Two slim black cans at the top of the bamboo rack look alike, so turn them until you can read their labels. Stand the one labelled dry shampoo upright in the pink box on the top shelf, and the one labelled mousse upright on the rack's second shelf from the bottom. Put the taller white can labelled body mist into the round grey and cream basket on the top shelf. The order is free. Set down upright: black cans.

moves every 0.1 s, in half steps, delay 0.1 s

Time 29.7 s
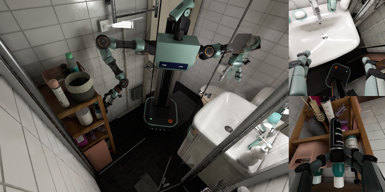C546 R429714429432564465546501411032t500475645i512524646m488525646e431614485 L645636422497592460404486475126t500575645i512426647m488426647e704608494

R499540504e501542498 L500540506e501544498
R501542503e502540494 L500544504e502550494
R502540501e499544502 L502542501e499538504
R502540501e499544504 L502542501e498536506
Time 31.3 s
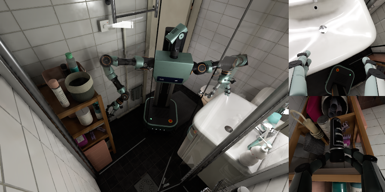C546 R429751429432564465546501411032t500475645i512524646m488525646e431652486 L645673422497592460404486475126t500575645i512426647m488426647e704644495

R499508502e497522514 Le493500512
Rt500523492i500480493
R502498501
L499502502
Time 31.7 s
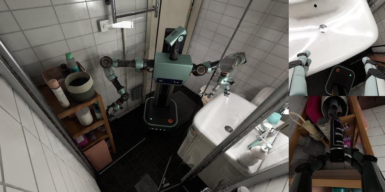C546 R429752429432564465546501411032t500475645i512524646m488525646e430659491 L645674423497592460404486475126t500575645i512426647m488426647e702643499

L499500504
hold
R492516499498500499500
R481546495497500497500
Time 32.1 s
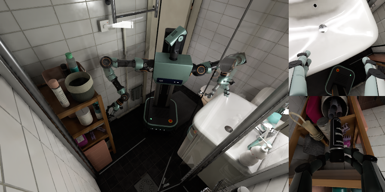C546 R429753430432564465546500411032t500475645i512524646m488524646e430659490 L645675423497592460404486475126t500575645i512426647m488426647e702643499

R470552489
R466534483
R461516479
R461506479
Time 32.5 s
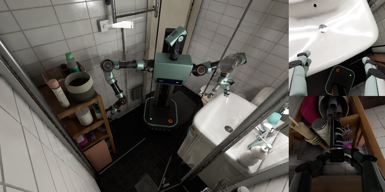C546 R422762426433565464546499411032t500475645i512524646m488524646e434656477 L645675422497592460404486475126t500575645i512426647m488426647e702643499

R468504482
R481508488
R491508495
R498502499500498500500
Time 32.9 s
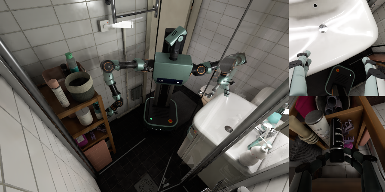C546 R416764423433565464546499411032t500475645i512524646m488524646e435655475 L645675423497592460404486475126t500575645i512426647m488426647e702643499

hold
hold
R499500502i500481493m500481493
Rt500511497i500491498m500491498
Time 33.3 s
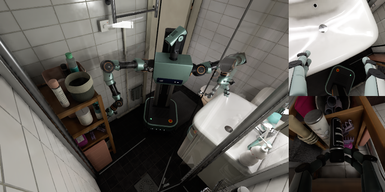C546 R416764423433565464547499412032t500475645i512524646m488524646e435655474 L645675423497592460404486475126t500575645i512426647m488426647e702643499

Rt500499500i500500501m500500501
Rt500498500i500502500m500502500
Rt500498500i500503500m500503500
Rt500497499i500504499m500503499
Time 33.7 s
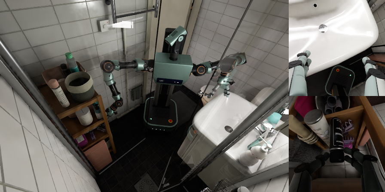C546 R416764423433565464547499412037t500472645i512526647m488526647e435656475 L645675423497592460404486475126t500575645i512426647m488426647e702643499

Rt500493500i500508500m500507500
hold
hold
hold
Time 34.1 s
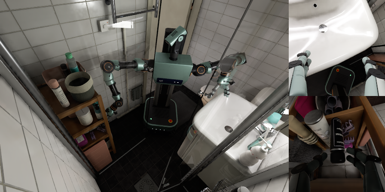C546 R416764423433565464547499412049t500466645i512533646m488532647e435656475 L645675423497592460404486475126t500575645i512426647m488426647e702643499

Rt500499500
R517496511
R544494525
R564490535
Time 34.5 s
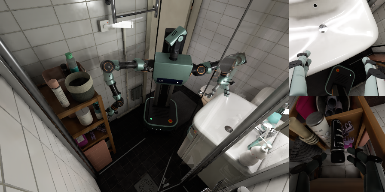C546 R419764424433565464547499412051t500465645i512534646m488533647e435656475 L645675423497592460404486475126t500575645i512426647m488426647e702643499

R568490536
R550492527
R523496513
hold
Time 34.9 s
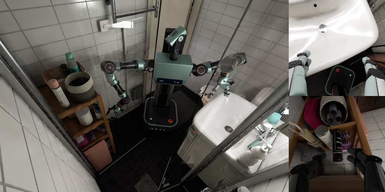C546 R430762430433565464547499412051t500465645i512534646m488533647e437655471 L645675423497592460404486475126t500575645i512426647m488426647e702643499

hold
hold
hold
hold
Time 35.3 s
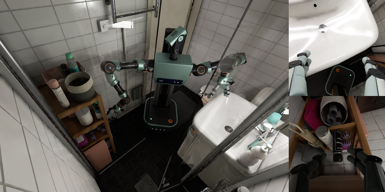C546 R431762430433565464547499412051t500465645i512534646m488533647e437654470 L645675423497592460404486475126t500575645i512426647m488426647e702643499

hold
hold
R500498500
R500494500e501494496 L501494503e500494500
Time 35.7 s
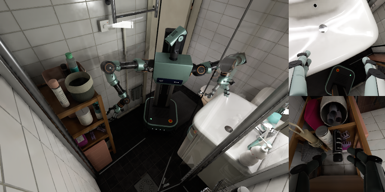C546 R430762430433565464547499412051t500465645i512534646m488533647e437654470 L645675423497592460404486475126t500575645i512426647m488426647e702643499

R500484500e501484498 L501484503e500484500
R499474502e501474498 L499474502e500474500
R499466502e501466498 L499466502e501466498
R499458502e499460504 L499458502e496452505
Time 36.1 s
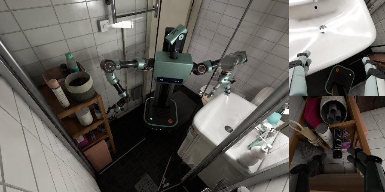C546 R430759430433565464547499412051t500465645i512534646m488533647e437651470 L645671423497592460404486475126t500575645i512426647m488426647e702640499

R499450502e493458512 L502450501e489432517
R499446502e492456516 L501446503e486428520
R499450502e495458513 L499450504e491440514
R500454500e499458504 L499456502e496452505
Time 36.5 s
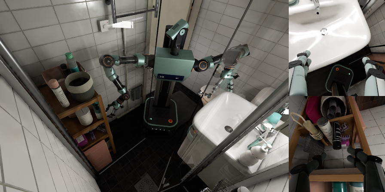C546 R430748430433565464547499412051t500465645i512534646m488533647e436643473 L645660423497592460404486475126t500575645i512426647m488426647e700627502

R501460503e501460496 L502460501e501462496
R499460502e501460496 L502460501e501462498
R499460502e501460496 L499460502e501462498
R499456502e500458500 L499458502e500458500
